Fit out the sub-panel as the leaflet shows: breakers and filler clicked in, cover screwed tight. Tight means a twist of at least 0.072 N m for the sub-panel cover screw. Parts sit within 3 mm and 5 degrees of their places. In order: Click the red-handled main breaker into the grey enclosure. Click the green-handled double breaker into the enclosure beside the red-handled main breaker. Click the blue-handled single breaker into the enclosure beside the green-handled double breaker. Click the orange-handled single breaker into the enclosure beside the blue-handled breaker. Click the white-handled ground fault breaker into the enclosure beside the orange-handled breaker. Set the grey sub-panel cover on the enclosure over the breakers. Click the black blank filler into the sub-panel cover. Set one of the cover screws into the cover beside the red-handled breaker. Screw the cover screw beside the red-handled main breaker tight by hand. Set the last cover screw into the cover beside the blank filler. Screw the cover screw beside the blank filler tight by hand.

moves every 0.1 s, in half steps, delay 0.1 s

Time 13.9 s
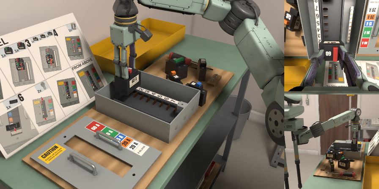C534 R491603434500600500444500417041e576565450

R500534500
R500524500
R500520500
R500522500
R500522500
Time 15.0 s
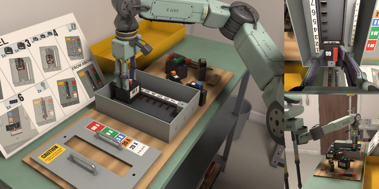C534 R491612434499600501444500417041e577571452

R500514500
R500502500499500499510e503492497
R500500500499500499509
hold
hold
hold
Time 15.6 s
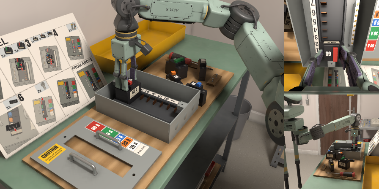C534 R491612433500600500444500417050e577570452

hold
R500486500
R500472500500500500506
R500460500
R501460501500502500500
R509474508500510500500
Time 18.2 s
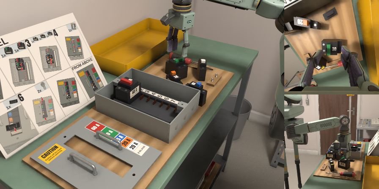C534 R536607479500600500443500582057e619565448

R501516501
R501532501
R500540503
R500536500
R500526500
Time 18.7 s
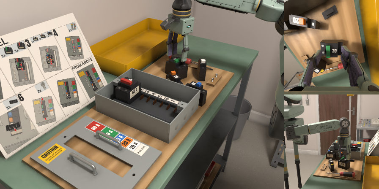C534 R536612480500600500443500582057e620567449

R500518500
hold
hold
R500500500500500500460
R500500500500500500460
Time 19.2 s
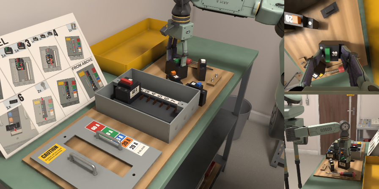C534 R536616480500600500443500582057e621569450

R500500500500500500460
R500500500500500500460
R500500500500500500460
R500500500500500500490
R500500500500500500490
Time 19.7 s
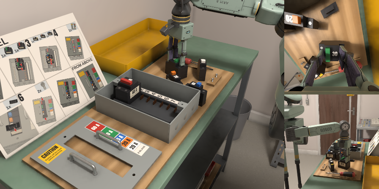C534 R536616480500600500443500582042e621569450

R500500500500500500490
hold
hold
R500490500
R500476500
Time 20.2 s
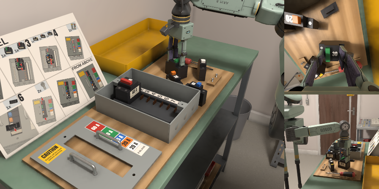C534 R536616480500600500443500582041e621569450

R500454500
R499436499500502500500
R491426486500510500500e483484497
R480422469501520499500e473490502
R463430441500536500500e463486503
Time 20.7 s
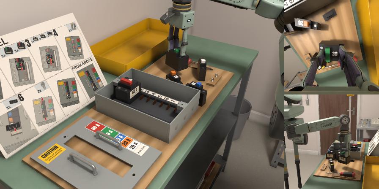C534 R536604478500600500446500584041e618565448

R448436418500550500500e456476499
R440454404500560500500e451482502
R434472399500566500500e449476498
R434490399499566499500
R435496397497566500500e446476492
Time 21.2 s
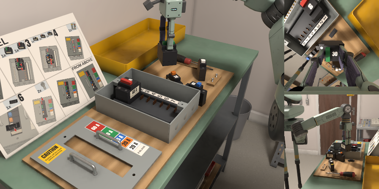C534 R523590458500600501488499599041e607560448

R437498399499566501500e442492499
R437500402499564501500e434498502
R444500414500556500500e434504502
R456500431500546500500e446502498
R473504456499530501500
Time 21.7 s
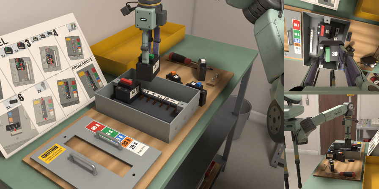C534 R506590432501600500544499590041e590556447

R489506480499514501500
R497508494
R500508500
hold
hold
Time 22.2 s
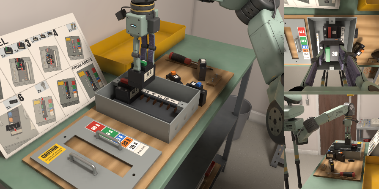C534 R502591425500600500556500583041e586556447

R500498500
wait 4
R499516501
R500534503
R500548503
R499552501
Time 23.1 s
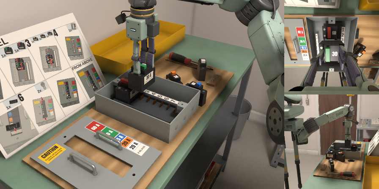C534 R502595426500600500556500583041e587558448

R497548503
R499544501
R499534501
R500526500
R500522500
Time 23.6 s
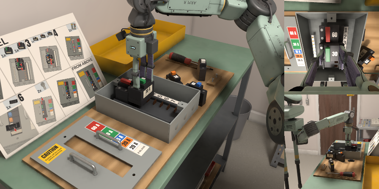C534 R502608426500600500556500583041e587563450

R500520500
R500520500
R500520500
R500524500
R500530500
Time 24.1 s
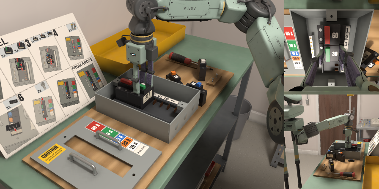C534 R502612426500600500556500583041e588565451

R500532500
hold
hold
R500514500
R500502500499500499510
R500500500499500499509
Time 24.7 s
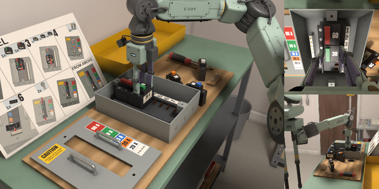C534 R502612426500600500556500583041e588565451

hold
hold
hold
hold
R500486500
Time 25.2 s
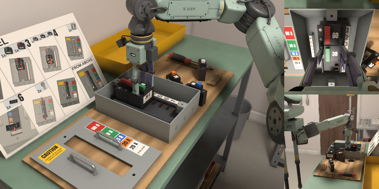C534 R502612426500600500556500583051e588565451

R500472500500500500506
R500460500
R501460501
R504472501500498500500
R511492503500490500500
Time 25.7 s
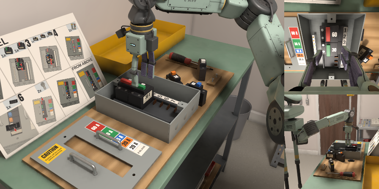C534 R502604426500600500556500583056e587562450

R537500508500468500500
R564500515500444500500
R588500519500422500500
R603502523500408500500e589548515
R611502524500402500500e609528498
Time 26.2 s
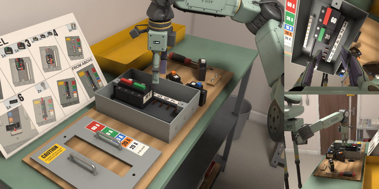C534 R517604430499600500513500599056e598567453

R615500526501398499500e620506478
R609504523500402497500e614504469
R598510520500410497500e607502462
R577514516499430499500e587498462
R551514511499454499500e558494470
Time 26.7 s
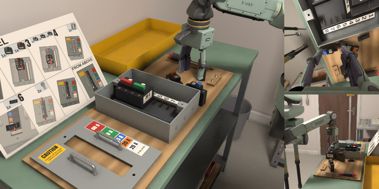C534 R545605436499600500433499574056e628572448

R524510504500478497500e525496486
R507506501e506496494
hold
hold
hold
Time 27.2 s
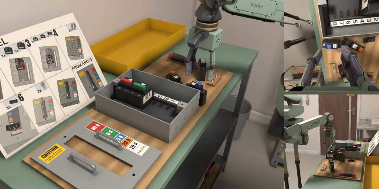C534 R549607437500600500423500564057e636571444

R500516503
R499532504
R500540503
R499538501
R500526500
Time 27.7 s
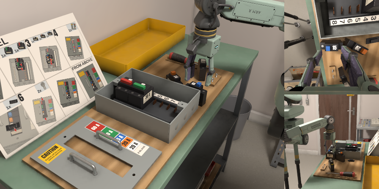C534 R549613437500600500423500564057e636574445

R500516500
hold
R500502500
R500500500500500500460
R500500500500500500460
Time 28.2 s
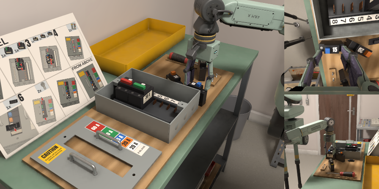C534 R549616437500600500423500564057e637576445

R500500500500500500460
R500500500500500500460
R500500500500500500460
R500500500500500500490
R500500500500500500490
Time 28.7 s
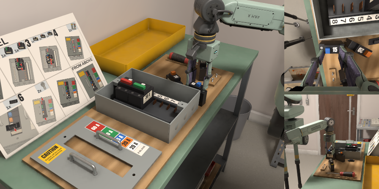C534 R549616437500600500423500564041e637576445

R500500500500500500490
hold
hold
hold
hold
R500484500
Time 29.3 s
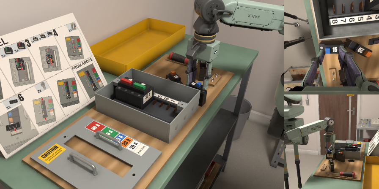C534 R549616437500600500423500564041e637576445

R500464500
R500434500
R500412500500502500500
R499402499500504500500
R493410496500508500500e473462496
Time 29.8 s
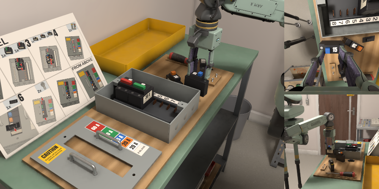C534 R549604437500600500424500564041e635570444

R477438489500524500500e458480512
R460468481500544500500e446488520
R446488472499562499500e439490522
R436498468500574500500e437484516
R430500465500580500500e435478509
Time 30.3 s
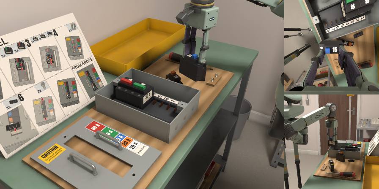C534 R542590433500600500446500584041e624564446

R433500465500580500500e434480508
R432500464500580503500e432482506
R433500465500580503500e436482502
R436502465500576503500e443472492
R440504469500572500500e443482495
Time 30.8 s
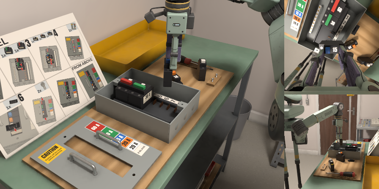C534 R524590424500600500516500599041e605558448

R453508476500556500500e446504506
R472512486500534500500e462522513
R487508493500516503500e482518510
hold
hold
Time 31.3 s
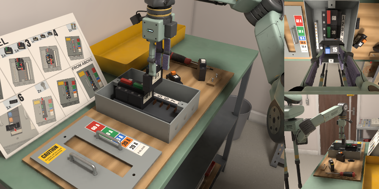C534 R513592419500600500556500583041e594559448

R501500501500500500500
hold
hold
hold
R500516500500502500500
R499536501
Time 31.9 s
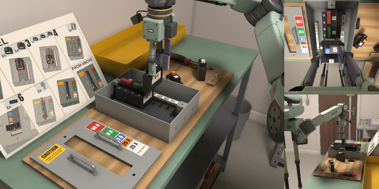C534 R513592419500600500556500583041e594559449

R499548501
R499552501
R499550501
R497544503
R499534501
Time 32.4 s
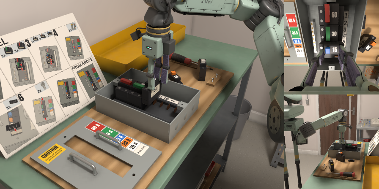C534 R513605419500600500557500582041e595563451

R500528500
R500524500
R500520500
R500520500
R500522500
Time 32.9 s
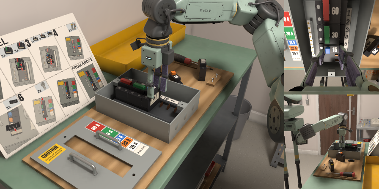C534 R513612419500600500557500582041e595567453

R500524500
R501530501
hold
R501530501
hold
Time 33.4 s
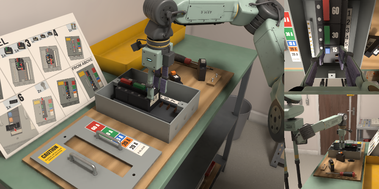C534 R512612419498600501557500582041e595567453

hold
R501516501
R501502501499500496510
R501500501499500496509
hold
hold
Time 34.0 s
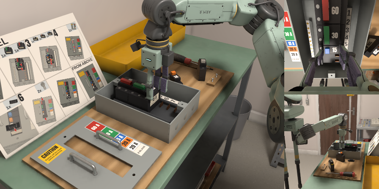C534 R513613419500600500557500582050e595567453

hold
hold
R500486500
R500472500500500500506
R500460500
R500458500
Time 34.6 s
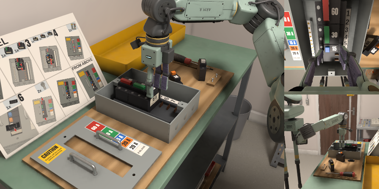C534 R513610419500600500557500582050e595566452

R501472501500496500500
R504490510500490500500
R516500530500470500500
R527500552500448500500
R539500575500428500500e545538514
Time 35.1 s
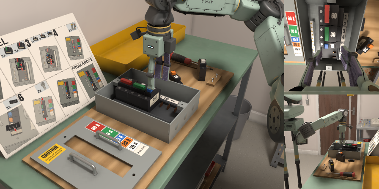C534 R514604422500600500548500588056e596565452

R546502587500414500500e562520502
R547506589500410500500e562514497
R543510582501414499500e557508494
R533514561501436499500e540504494
R522514538501460499500e528500494
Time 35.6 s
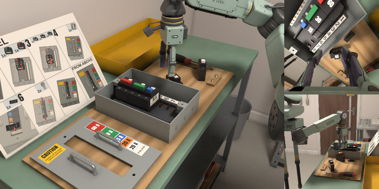C534 R525605443500600499477500597056e611572453

R510510518500480500500e516498496
hold
hold
hold
hold
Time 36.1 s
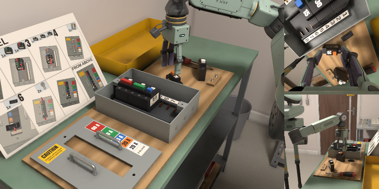C534 R528607448500600499459500591056e615572452

R500518500
R501534501
R501540501
R499536501
R500526500
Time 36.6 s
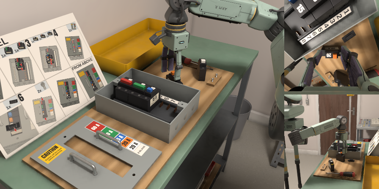C534 R528613449500600500459500591056e615574453

R500518500
hold
hold
R500500500500500500460
R500500500500500500460
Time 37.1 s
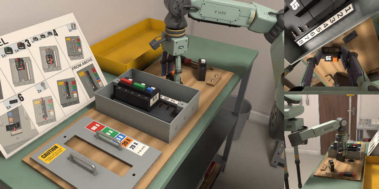C534 R528616449500600500459500591056e616576454

R500500500500500500460
R500500500500500500460
R500500500500500500460
R500500500500500500490
R500500500500500500490
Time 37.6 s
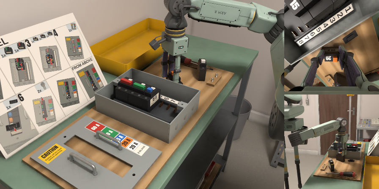C534 R528616449500600499459500591042e616576454

R500500500500500500490
hold
hold
hold
hold
R500484500
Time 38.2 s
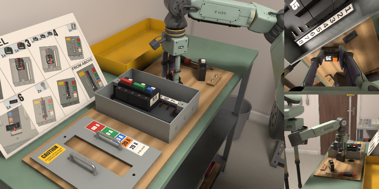C534 R528616449500600499459500591041e616576454

R500464500
R500434500
R500410497500496500500
R499400493501488501500
R496410484501474499500
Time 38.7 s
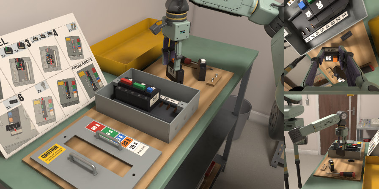C534 R528601448500600500457500590041e614571452

R491438472501450499500
R487466462500428500500e479482496
R487488456500418500500e482492499
R487496453500414500500e475504506
R485500449500412500500e477500503
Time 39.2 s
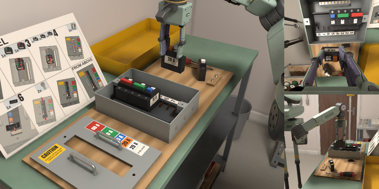C534 R526589439500600500415500553041e608565450

R485502452499412499500e475504506
R487500451499412499500e476496502
R485500452500410500500e473498502
R487500451500410500500e472500503
R485500452500412500500e472496500
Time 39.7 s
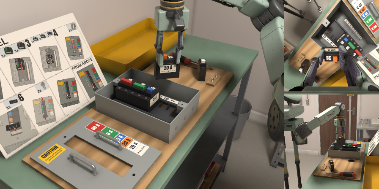C534 R522590426500600500403500474041e602565451

R485498455500416500500e466504503
R487500456500422500500e466506503
R491502466499440499500e483494497
R494504480499462499500e494492497
R497508492499482501500
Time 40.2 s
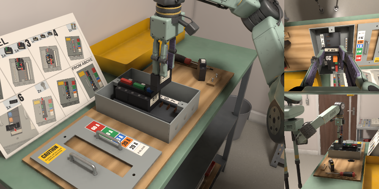C534 R519590416501600500440501420041e594564451

R499512496
R500508500
R501502501500500500500
hold
hold
